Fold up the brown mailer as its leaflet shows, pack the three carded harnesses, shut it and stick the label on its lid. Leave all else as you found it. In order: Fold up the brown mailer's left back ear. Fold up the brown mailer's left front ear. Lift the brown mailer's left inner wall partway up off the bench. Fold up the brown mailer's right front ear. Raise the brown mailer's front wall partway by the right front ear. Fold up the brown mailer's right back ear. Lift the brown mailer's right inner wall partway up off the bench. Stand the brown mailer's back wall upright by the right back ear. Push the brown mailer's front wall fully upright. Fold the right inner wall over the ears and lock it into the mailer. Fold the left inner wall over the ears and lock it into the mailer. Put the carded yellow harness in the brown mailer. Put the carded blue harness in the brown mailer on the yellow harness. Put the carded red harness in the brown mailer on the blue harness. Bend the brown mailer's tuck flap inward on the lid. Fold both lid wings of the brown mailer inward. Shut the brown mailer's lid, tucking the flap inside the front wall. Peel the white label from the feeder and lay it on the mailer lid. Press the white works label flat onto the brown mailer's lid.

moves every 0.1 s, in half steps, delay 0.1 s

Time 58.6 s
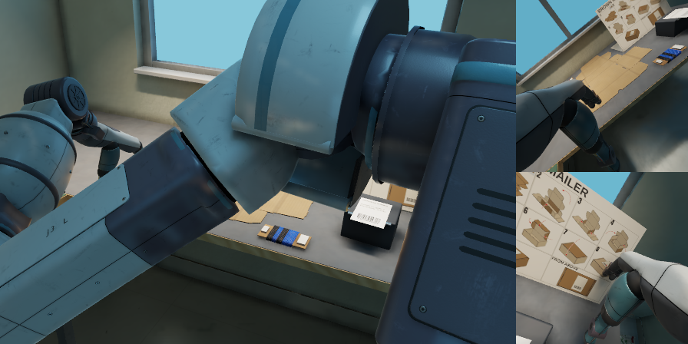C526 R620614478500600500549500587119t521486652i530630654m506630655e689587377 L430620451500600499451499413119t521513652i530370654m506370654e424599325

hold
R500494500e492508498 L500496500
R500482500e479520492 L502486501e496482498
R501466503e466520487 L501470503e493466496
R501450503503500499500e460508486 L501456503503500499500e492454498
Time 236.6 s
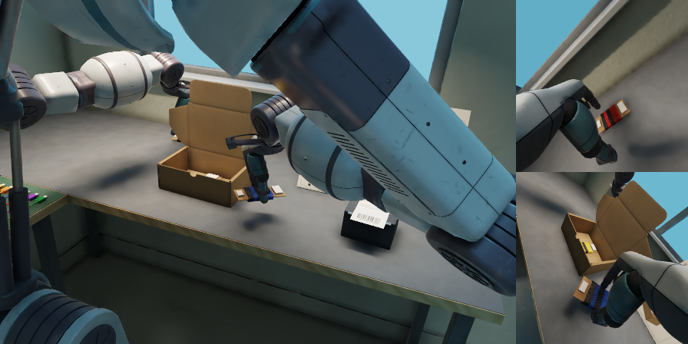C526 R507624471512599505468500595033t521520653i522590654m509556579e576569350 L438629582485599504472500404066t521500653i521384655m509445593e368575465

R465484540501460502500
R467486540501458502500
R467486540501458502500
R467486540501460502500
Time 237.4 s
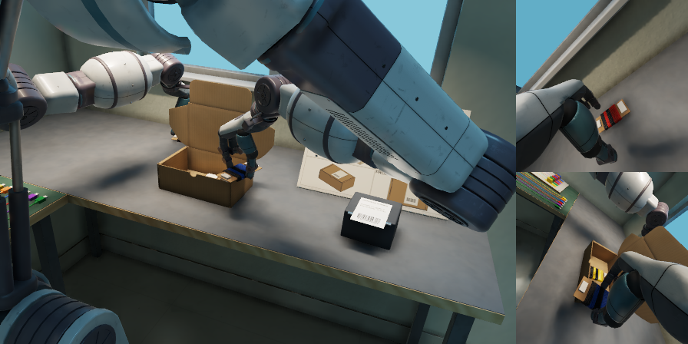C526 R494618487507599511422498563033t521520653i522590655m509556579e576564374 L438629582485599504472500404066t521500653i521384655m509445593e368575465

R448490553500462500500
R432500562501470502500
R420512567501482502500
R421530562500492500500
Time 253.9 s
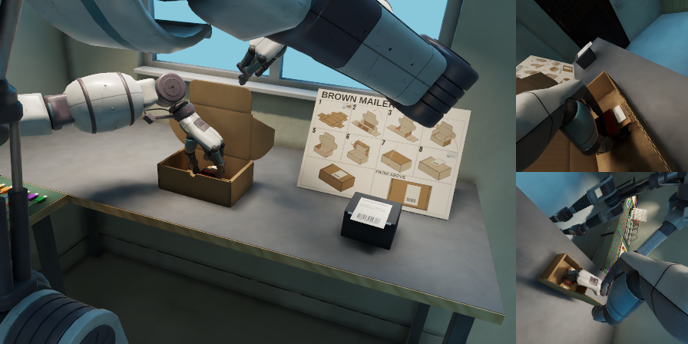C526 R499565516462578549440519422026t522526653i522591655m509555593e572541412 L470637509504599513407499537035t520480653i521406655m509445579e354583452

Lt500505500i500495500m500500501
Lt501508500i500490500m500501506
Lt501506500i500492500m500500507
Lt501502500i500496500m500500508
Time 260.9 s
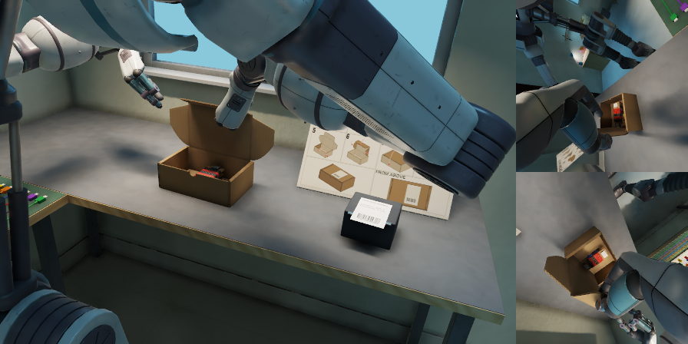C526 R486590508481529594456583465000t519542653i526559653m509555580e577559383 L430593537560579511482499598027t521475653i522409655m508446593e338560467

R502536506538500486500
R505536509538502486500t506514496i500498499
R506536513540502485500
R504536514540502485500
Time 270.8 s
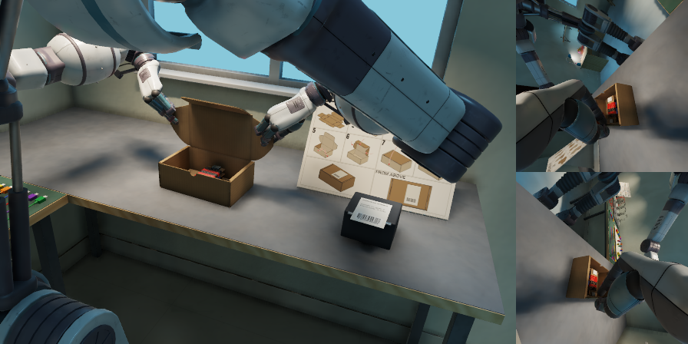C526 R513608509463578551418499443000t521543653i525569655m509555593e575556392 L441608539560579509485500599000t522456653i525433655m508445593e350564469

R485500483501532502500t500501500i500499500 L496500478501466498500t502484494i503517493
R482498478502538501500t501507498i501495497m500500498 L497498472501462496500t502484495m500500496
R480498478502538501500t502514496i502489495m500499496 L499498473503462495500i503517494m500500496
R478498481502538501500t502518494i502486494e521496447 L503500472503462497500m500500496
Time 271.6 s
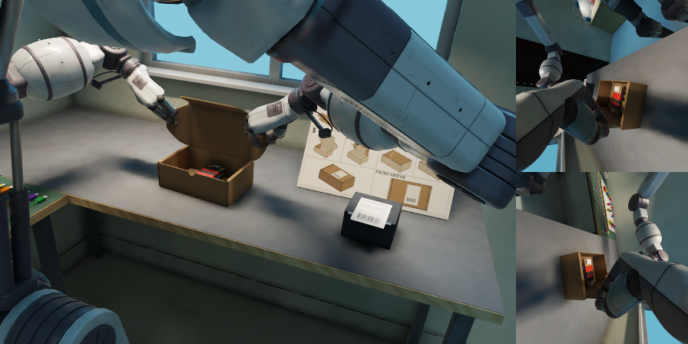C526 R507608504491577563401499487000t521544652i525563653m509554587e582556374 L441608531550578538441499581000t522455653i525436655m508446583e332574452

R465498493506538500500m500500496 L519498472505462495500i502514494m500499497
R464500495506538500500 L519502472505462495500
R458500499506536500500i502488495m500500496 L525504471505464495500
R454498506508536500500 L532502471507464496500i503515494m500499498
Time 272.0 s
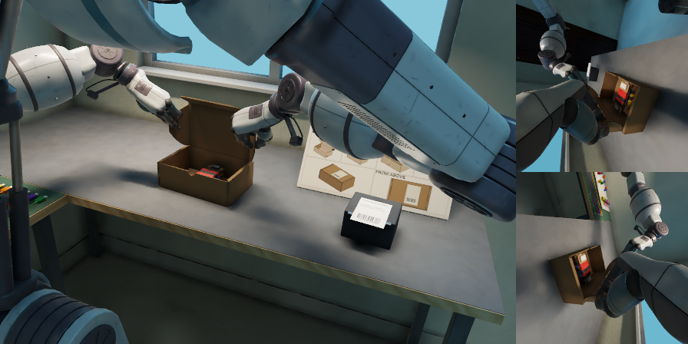C526 R501608502508575566401499513000t522545652i526563653m509554582e581558370 L444608526541575552422499563000t523454652i525436655m509445580e326578442

R454498514506536498500 L543504474507466496500
R454498523506534498500t500514495m500501498 L551504480505470497500
R465496524504526499500 L543502489503478497500t499485495
R481498515 L525502493
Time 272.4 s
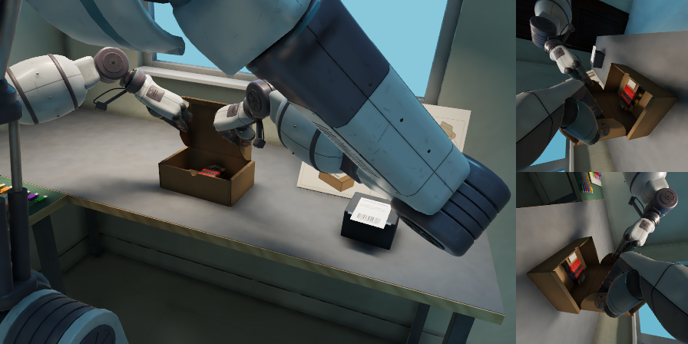C526 R493608505523573565406498535000t523546652i525564654m509555579e571572369 L452608522529572562410499544000t524454652i526436655m509444578e328584434

hold
hold
hold
R493510489505496497500t497514496 L496512486504502499500
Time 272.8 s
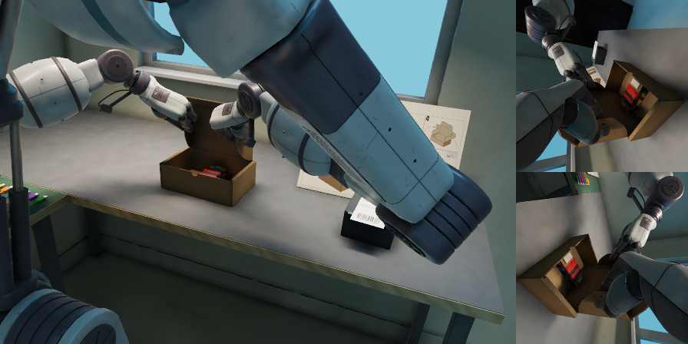C526 R492607506525572564408498539000t524546652i525565654m509556578e567576370 L454608522528572564409499541000t524454652i526435655m509444578e330587433

R489522480509494495500 L491522475508502498500
R488530470514494492500 L485532467511502495500
R488528470518496491500 L484534469515502494500
R490532470519496493500t497513495i503485493 L482538472519504493500
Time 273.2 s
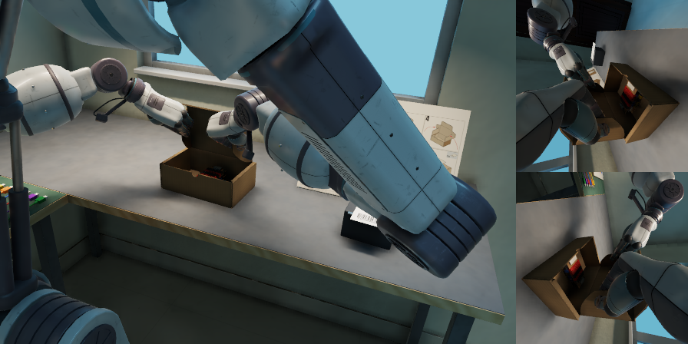C526 R491611502526567570407498536000t524546652i525566654m509556578e566578365 L452611518530567568409499541000t524453652i526435655m509444578e327587428

R493532473519496493500 L481540476521506492500t498486496i502517493
R499534473521494492500 L478542481521506492500
R502532475519494493500 L477542485518506491500
R501522481511496495500 L483532492513506494500
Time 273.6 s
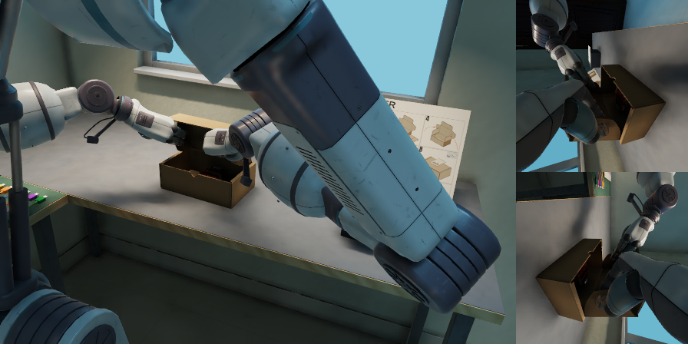C526 R490617497527555579406498533000t523547652i525566654m509556578e563582354 L448616513536555575410499543000t522453653i525435655m509444578e319587418

hold
hold
R501502504
hold
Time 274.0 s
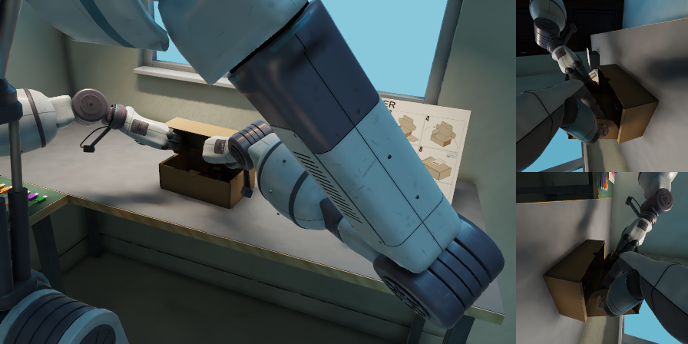C526 R490618496527552581405498532000t523547652i525565654m509556578e562583349 L447618513539551577411499545000t521453653i525435655m509444578e315586416

Lt501493498i502509497
Rt497512496 L501508502t500499500i500501500
Lt500501500i500499500
L501508502499500502500
Lt501500499i500499499
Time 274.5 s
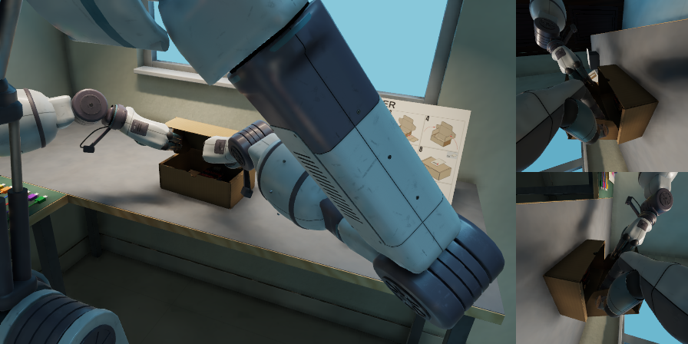C526 R490618496527552581405498532000t522547652i525565654m509556578e562583349 L447619512539551577411499545000t520455653i525434655m509444578e315586416

Lt501500500
Lt501504500i499494500m500500501
Lt501509500i498489500m500503505
Lt501514500i498486501m500501509
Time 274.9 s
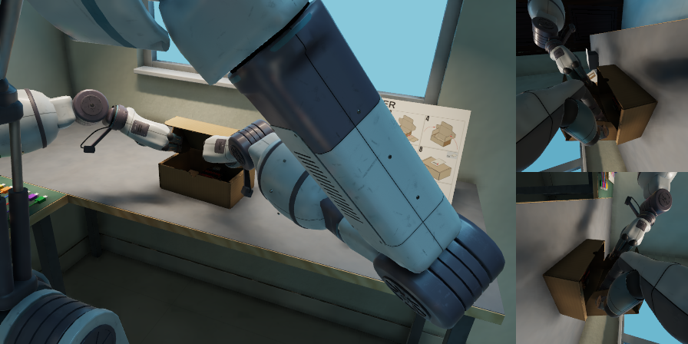C526 R490618496527552581405498532000t522547652i526565654m509556578e562583349 L447619513538552577411499545000t520458653i525433654m509444578e316586416

L501500502t501516499i498486500m500503507
Lt501517499i498487500m500500507
Lt501512500i499489500m500499506
Lt500504501
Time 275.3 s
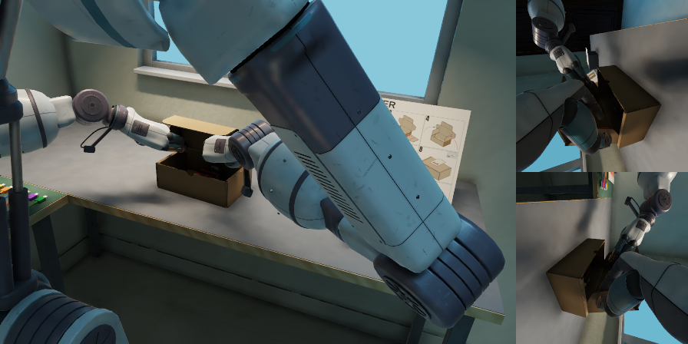C526 R490618496526552581405497532000t521547652i526565653m509556578e562583349 L447619513538552577411499545024t522475652i523416655m509447587e316586416

Lt500498501m500500503
Lt500495501m500500502
hold
L493494489492502502500
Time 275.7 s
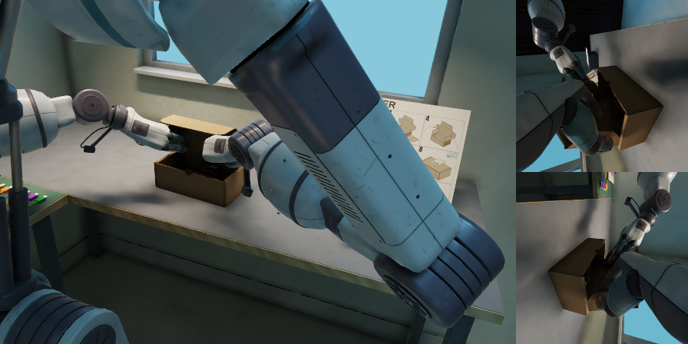C526 R490618496526552581405498532000t521547652i526565653m509556578e563583350 L447619513538552577411499545031t522479653i522409655m509446593e316586416

L480484470478504504500t499498500
L469476454466506505500t499498499
L466476449460506506500e465466516
L466476449459506509500
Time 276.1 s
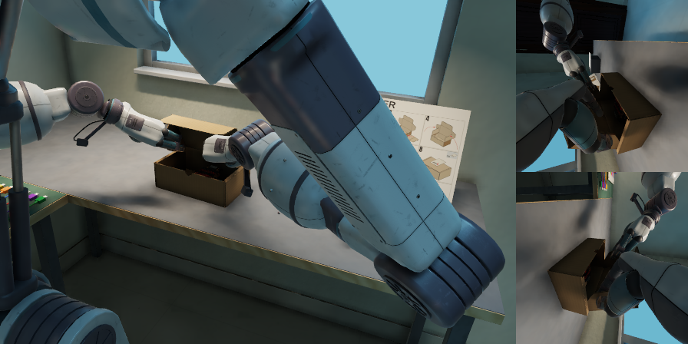C526 R490618496526552581405497532000t521547652i526565653m509556578e563583350 L443617508538561569412502547029t521476654i522409655m509446593e311582417

L468474451459506509500
L464472464461504508500
L455472485461502508500
L444474507459498511500
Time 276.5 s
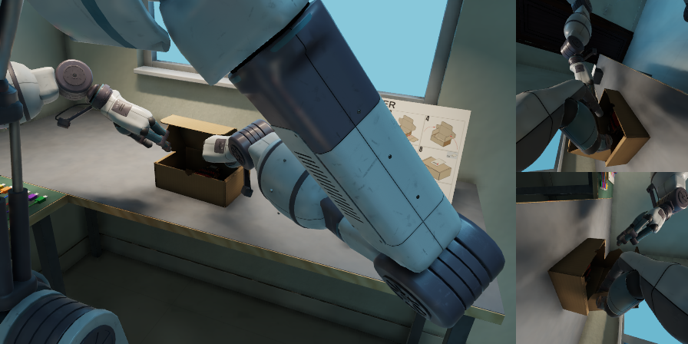C526 R490618496526552581405498532000t520547652i526565653m509556578e563583350 L437612497536579549413510548028t521475653i522409655m509446593e305575421

Rt500511496i502485494 L437472527460494513500
L441470534462490514500
L452466538464486514500
L474462534469480515500
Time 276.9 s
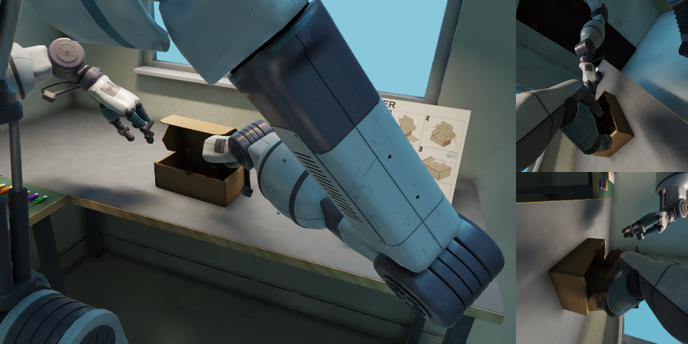C526 R490618496526552581405498532000t520547652i525564653m509555578e563583350 L425607499528592528410515541028t521476653i522409655m509446593e302567428

L501456529477474516500
L525454522484468517500
L536454519488466518500
L540454518488466518500
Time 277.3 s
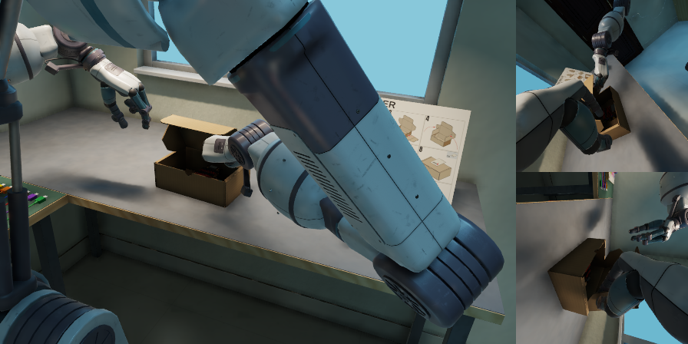C526 R490618496526552581405498532000t520546652i525564653m509555578e562583350 L422599505515598515403511523028t521476653i522409655m509446593e304563437

L540452518490466515500
L540454518490466515500
L540456518490466515500
L542458518490466515500
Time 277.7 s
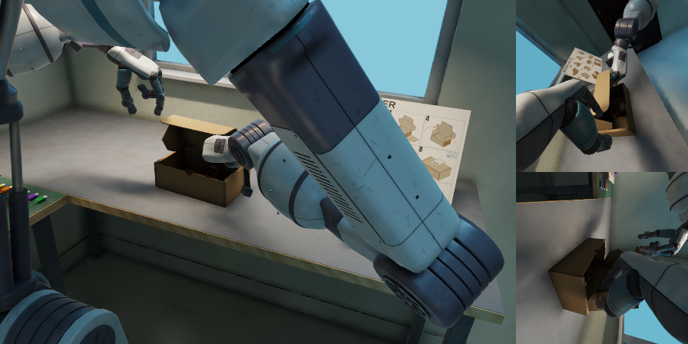C526 R490618496526552581405498532000t520546652i525564653m509555578e562583350 L429590508500600509400500499028t521476653i522409655m509446593e313563447

L542462518489464513500
L543468513489464511500
Rt501512497 L544476511488464509500
L543488507489462507500
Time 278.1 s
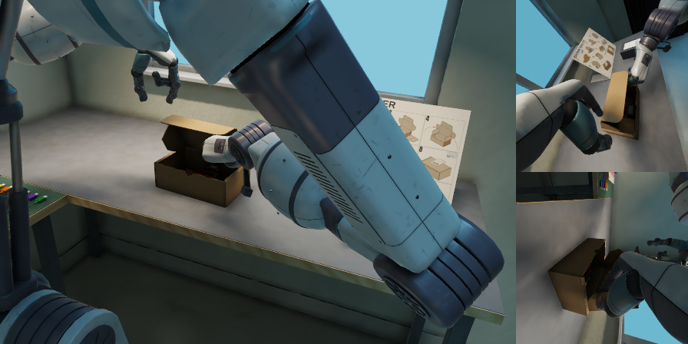C526 R490618496526552581405498532000t520547652i525564653m509555578e562583350 L437582511490599499404490475028t521476653i522409655m509446593e325563457

L543498505491462505500
L542506503492462500500
L544512501493462498500
L543520497493462496500
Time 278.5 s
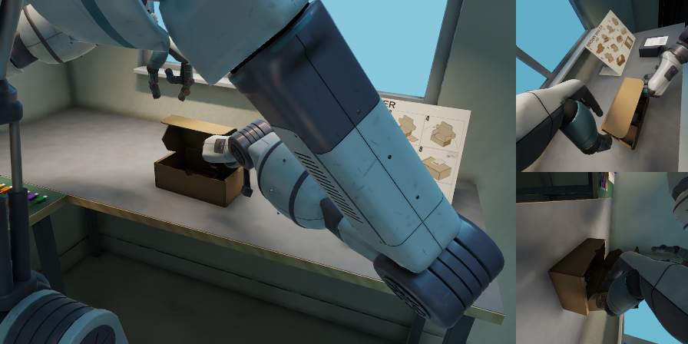C526 R490618496526552581405498532000t521547652i525564654m509555578e562583350 L446581512488599489414484452028t521476653i522409655m509446593e335565462

L544526493492462494500
L544528493494462493500
L542530493494462493500
L542530493494462493500
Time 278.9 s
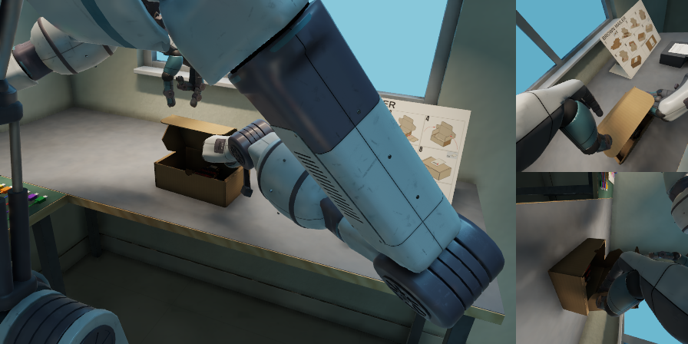C526 R490618496526552581405498532000t521547652i525564654m509555578e562583350 L455586510495598481429484431028t521476653i522409655m509446593e343572460

L542530493494462493500
L542530493492464494500
L539534492489464497500
L528538490484472502500
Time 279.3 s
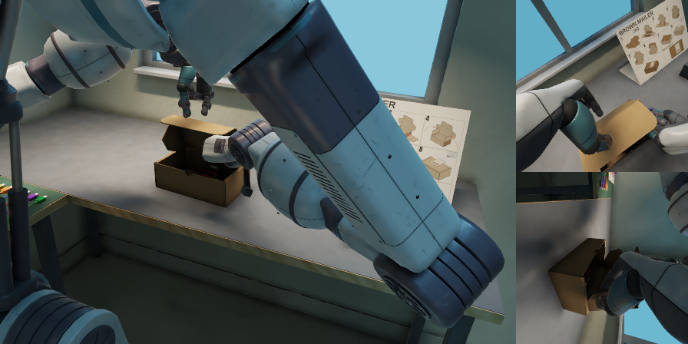C526 R490618496526552581405498532000t521547652i525564654m509555578e563583350 L464591509505597476449482416028t521476653i522409655m509446593e351579456

L512542491475484509500
L502534493476496511500
L498518499
L499506498t501500501
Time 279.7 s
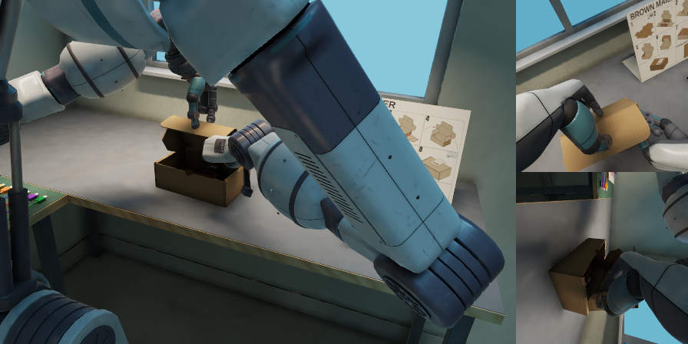C526 R490618496526552581405498532000t521547652i525565654m509555578e562583350 L467599506506593463461468413028t521476653i522408655m509446593e358582455

hold
Li499499500
Rt501509497i502489495
Rt500503499i501496499
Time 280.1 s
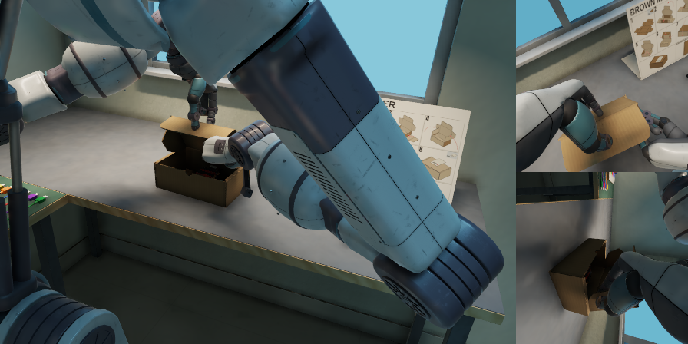C526 R490618496527552581405498532000t521547652i525565654m509555578e562583350 L467599506505592462461467414028t521476654i522408655m509446593e359582456

Rt500499500i500501500
hold
Rt500499500
Rt500499500i500501500 Lt500500499
Rt500497500i500503500
Rt500492500i498510500m500499503
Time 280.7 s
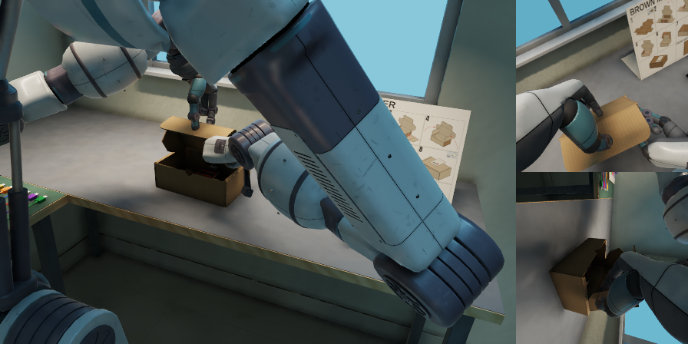C526 R490618496527552581405498532000t521545652i525567654m509556578e563583350 L467599506505592462461467414029t521476653i522408655m509446593e359582456

Rt500489500i498514500m500499506
Rt501487501i498515501m500497509
Rt500488501i498513501m499500513
Rt500490501i498510501
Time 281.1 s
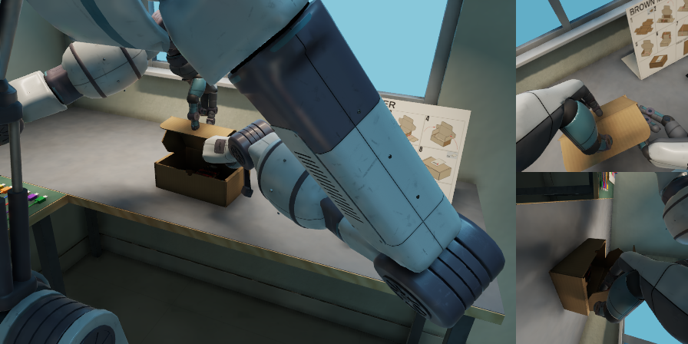C526 R490618495527552581405498532015t521532653i523583654m509553585e563583350 L467599506505592462461467414029t522476653i522408655m509446593e359582456

Rt500495500i499506500m500501509 Li500501499
Rm500503508
Rm500503508
Lt500498500i500503500m500500499
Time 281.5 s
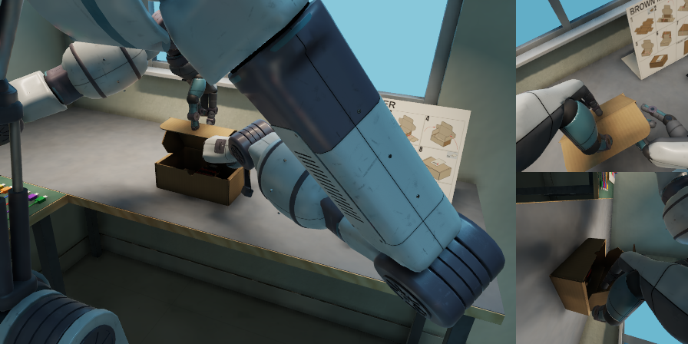C526 R490618496526552581405498532026t521526653i522590655m509554595e563583350 L467599506504593462461467414029t522476653i522407654m509446593e359582456

Lt500495500i501506500m500500497
Lm500500496
R499500498498500501500m500499501 Lt500496500m500500496
R494492477488498509500m500499500 Lt500496500i501506500m500500496
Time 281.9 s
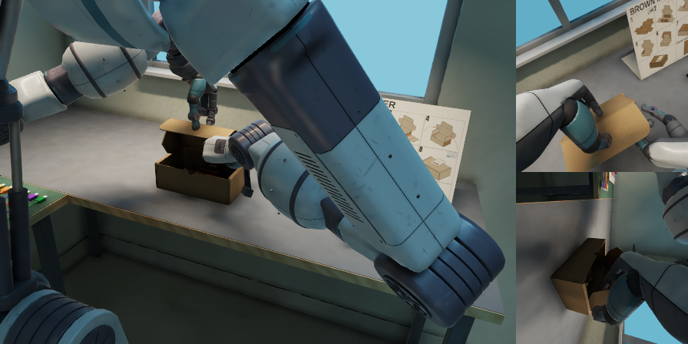C526 R490618496526552581405498532027t521526653i522591655m508556598e563583350 L467599506504593462461467414025t522472653i522409654m509446590e359582456

R485482452476498517500m500498499 Lm500500496
R482474439469496523500m500499498 Lt500496499i501505499m500500496
R479472435467496523500m500499497 Li500504499m500500497
R481474437467496523500m500499497 Lt500498500i500503500m500500499
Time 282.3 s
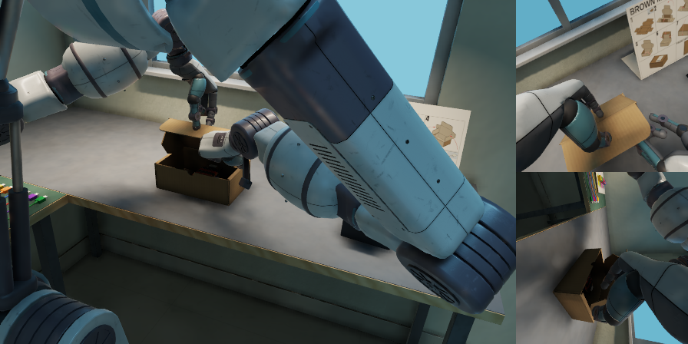C526 R487615486518566572405492531026t521526653i522590655m509554598e569578350 L467599506504592462461467414021t522470653i523412654m509446585e359582456

R483476436467498523500m500499497 Lt499500500i500501500m500500501
R504476445467500523500m500500498 Lm500500502
R527474455464502522500 Lt500501500m500500503
R553472465464504522500m500501499 Li500499500m500500503
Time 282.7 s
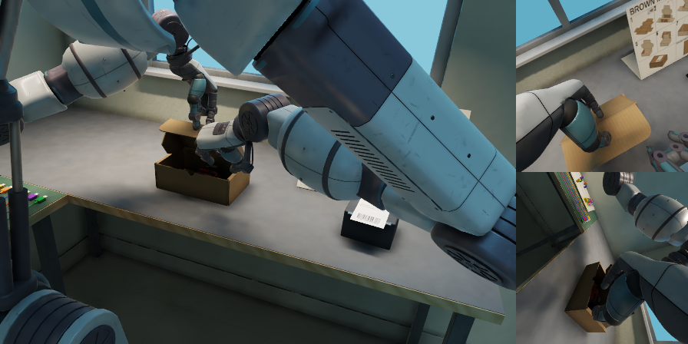C526 R485611474507582556407485533026t521526653i522590655m509554594e577568349 L467599506504592462461467414020t522469653i523413654m509446586e359582456

R566474474464504520500m500501499 Lt500501500m500500503
R577478492463506518500 Lm500500503
R576482515465504516500 Lt500501500
R566496553473502509500
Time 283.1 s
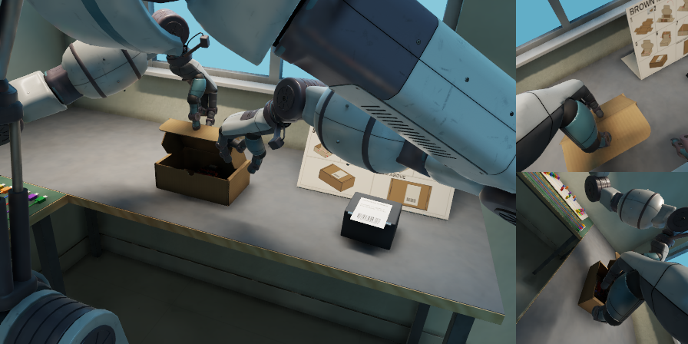C526 R498606469497594535411482541026t521526653i522590655m509555593e587553349 L467599506504593462461467414021t522470653i523412654m509446589e358582456

R552508588482498503500 Lm500500501
R541516607489498497500
R540516611490498494500
R539516610490498494500 Lm500500501
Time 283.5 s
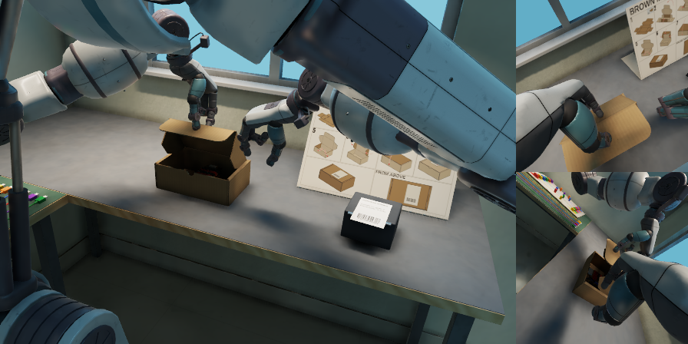C526 R508608485495597524411485542026t521526653i522590655m509555593e586553361 L467599506504592462461467414022t522471653i523412654m509446590e359582456

R537514608491496496500
R521518608491496498500
R499522606490498501500
R460526591487498506500
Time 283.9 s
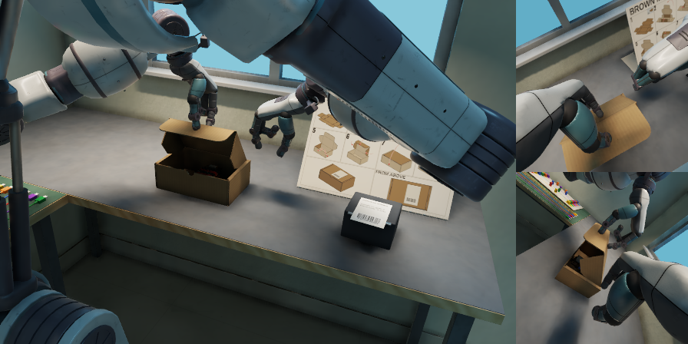C526 R514611507495599516409488540026t521526653i522590655m509555593e579557381 L467599506504593462461467414022t522471653i522412654m509446591e359582456

R431528574486498510500
R408530560487498512500
R405528554489498511500
R402526551489498513500e427516575
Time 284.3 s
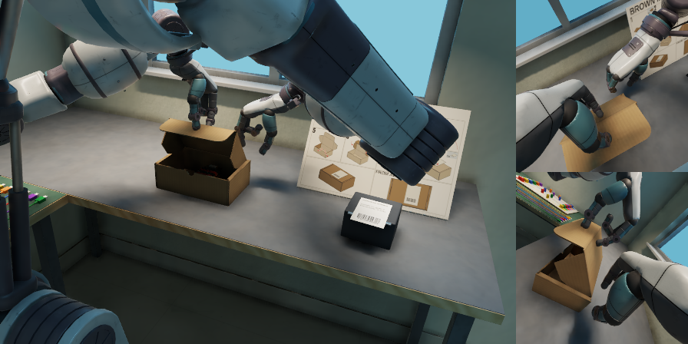C526 R500617521487599506409486540026t521526653i522590655m509555593e565562401 L467599506504592462461467414022t522471653i523412654m509446591e359582456

R405530546489498513500
R422538533490498511500
R441548518494500508500 L498502501502500499500
R467556499 L486508502511498495500
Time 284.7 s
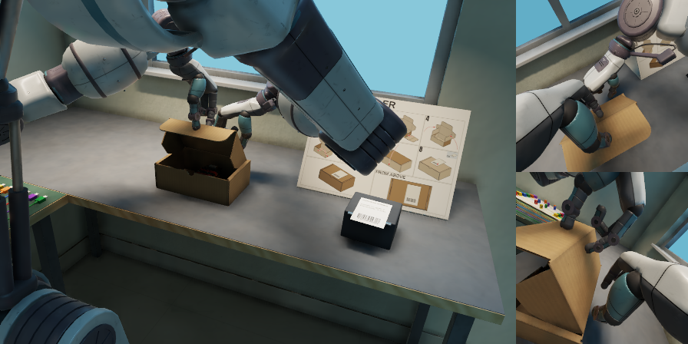C526 R482623529479598498410481539026t521526653i522590655m509555593e550566415 L467599506504592462461467414022t522471653i523412654m509446591e359582456

R482552488 L476512502522496490500
R494534487 L475518500529498486500t499504500i499497500
R496514493500500500500 L483524498531500485500t499500500i499500500
L491534496531500485500t498503500i499497500m500500502
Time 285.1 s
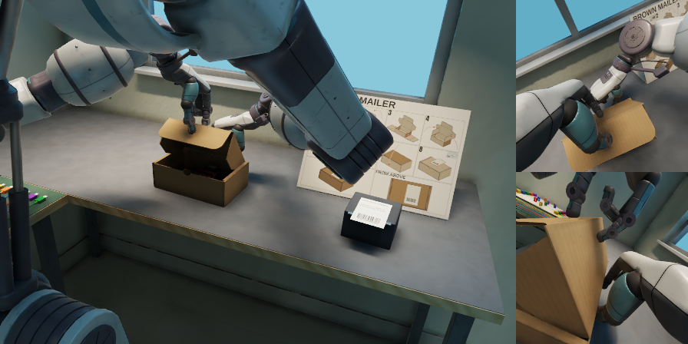C526 R479632527478598498410481540026t521526653i522591655m509555593e545570415 L464602507511597476461482410025t523474653i522410654m509446591e351584450

L493542496529500486500t498502500
R502502499t501499500 L493544489530500488500
L493540487530500488500t497500500
L495530489520500490500t497498500
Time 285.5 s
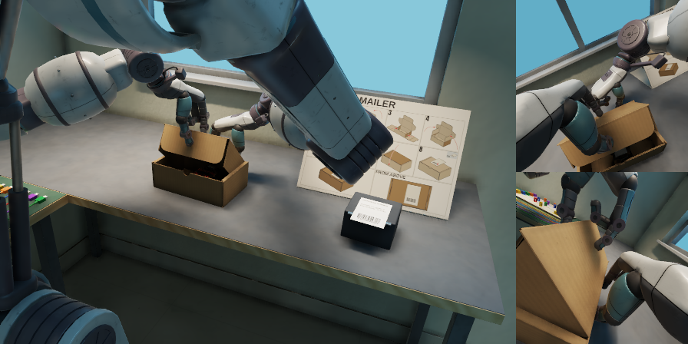C526 R479632527478597497410481540027t521526653i522591655m509555593e545570415 L462609506519598496460504408031t522479653i522408654m509446593e342588439

Lt498497500
Lt498496500
Rt501500501
Lt499495500
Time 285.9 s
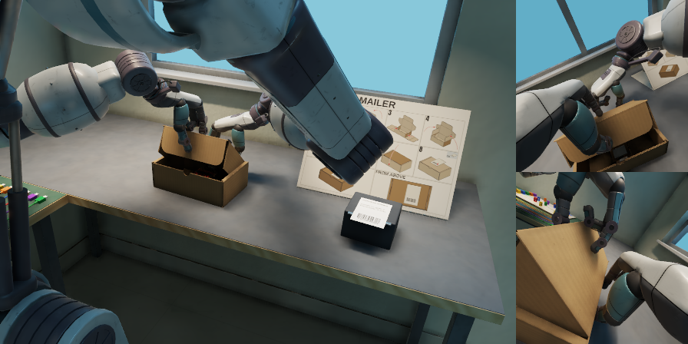C526 R479632527478598498410481540027t521525653i522591655m509555593e545570415 L462611506522597502460511409031t521479653i522408654m509446593e338590433

Lt499495500
Rt501500500 L498506501502500499500t500497500i500498500
L491516496513500494500
L483528492524502489500
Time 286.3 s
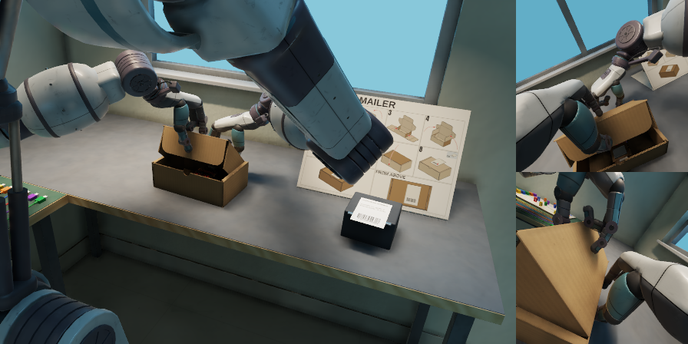C526 R479632527478598498410481540027t521525654i522591655m509555593e545570415 L462611506523597503460512409031t521477654i522407654m509446593e338590433

L479536485530502488500m499500500
L485534483531502485500
L490534484531500485500
R506496498 L492534484527500486500
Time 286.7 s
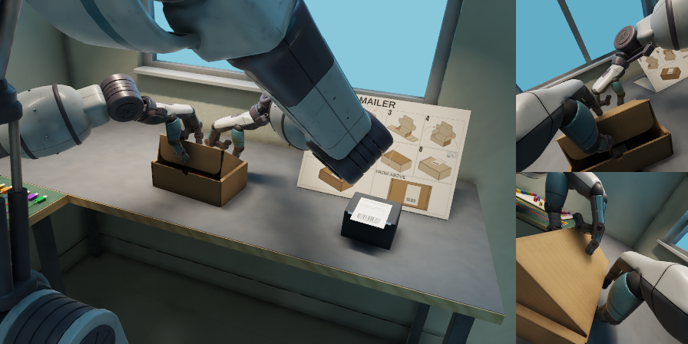C526 R479632527478598497410481540027t522526654i522591655m509555593e545570415 L459617503531593520461532414032t522478654i522406654m508446593e331593421

R531470492503504495500 L493526489509500495500t498497499
R562444484506508490500t500500499 L497518497487500506500
R581426478507510488500e581460456 L501506504473500513500t498497499e506480562
R584432474505508488500t499500500 L503510503467500515500i500501500
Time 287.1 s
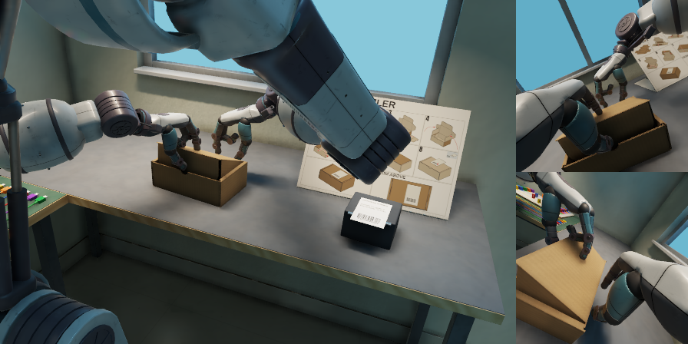C526 R487624525483598501411484543027t522526653i522591655m509555593e551568411 L458621502532592522462534414034t521479653i522404654m508446593e329595413

R580442464506502484500 L503510505465500516500t501494500i500505500m501500499
R573454454509494479500 L504508507465500516500t502492500i500507500m501500496
R557474443510484477500 L504506509465500516500t502492499
R545492436510478475500 L505508509465500517500t502490499i501507500m500500496
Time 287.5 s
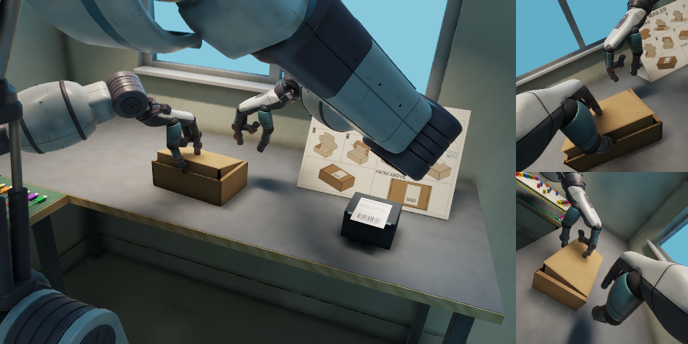C526 R502613517495600507410492542027t521525653i522591655m509555593e566560402 L458621502523597502460511409034t521480654i521405655m509446591e332592425

R536504434507474473500 L505508511463500518500i501508499m500500496
R534504435509474471500 L506508515463500518500t501488499i501509499m500500496
R535502437509474471500 L506504515465500516500t500497499i500504499m500500496
R534504433509474473500 L505506511467500515500t499507501i499494501m500500507
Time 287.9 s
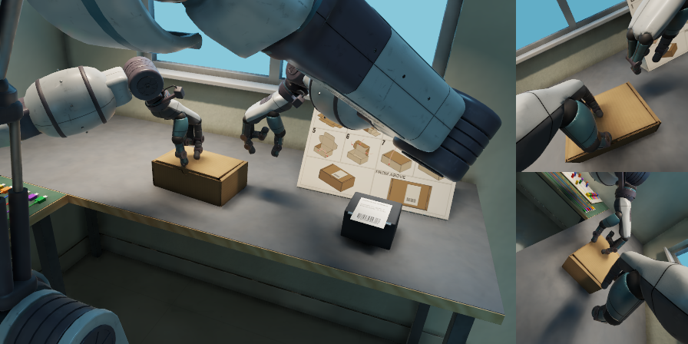C526 R511613505512598515404508526027t521525653i522591655m509555593e575556392 L459622503512597479460486409020t522470653i522412654m509446586e340589437

R535506431507474473500 L503506505478500510500t499508501i499492501m500500507
R535506431507474473500e536468455 L503498503i499491501m500500507
R536506433507474471500 L500474500i499491501
R536504433509476471500 L501450502500502500500i499492501e497484521
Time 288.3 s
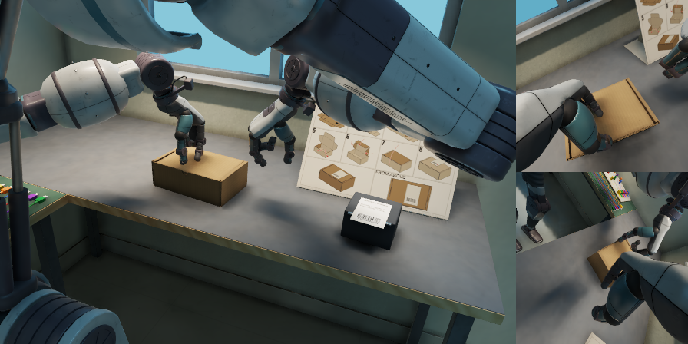C526 R519615491527593525404526510027t521525653i522591655m509555593e582550383 L459622504507594467461472412030t521477653i522408654m509446592e346587443

R536506433509476473500 L500442508503512497500i500499500
R537508430509474473500 L497452513507522496500i500503500
R538506432509474473500 L494470518509530495500
R535506431507476471500 L495482520511536495500i500503500
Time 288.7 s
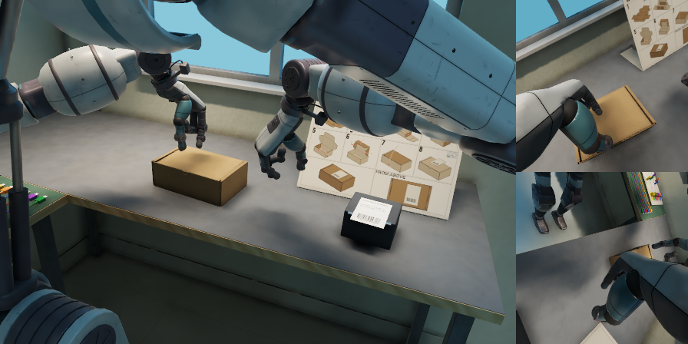C526 R527615478539584537410544496027t521525653i522591655m509555593e588544372 L459612506505595470452476416032t521477653i521405655m509446593e345584448

R536506433507476471500 L495492522511538493500
R536508433509474471500 L494494522511536493500
R538508432509474473500 L494496522511536493500
R537508430509476473500 L493494520511536493500
